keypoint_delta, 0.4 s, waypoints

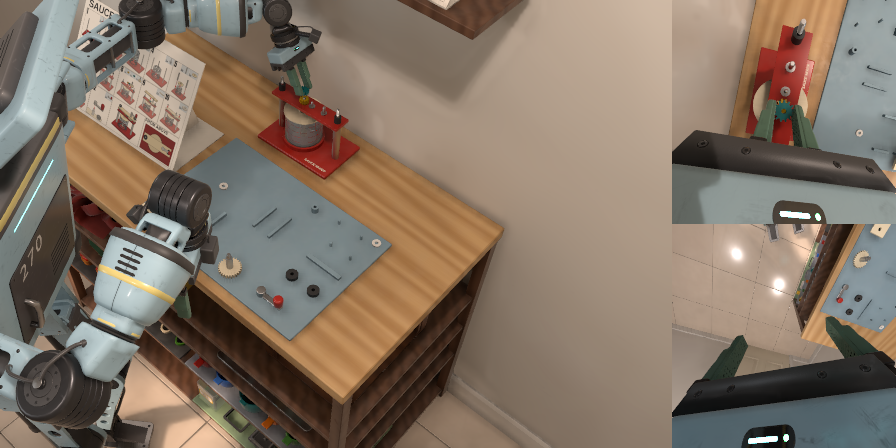R -184 1052 734, 0 100 1, 15 -1 99, 110. L -20 1266 1481, 33 91 -26, -63 0 -78, 23. Base. Camera 1450, 4 77 63, 100 -5 0

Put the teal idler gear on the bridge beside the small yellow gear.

R500500500500500500500501500 L519505486503500505494500492 B500500500
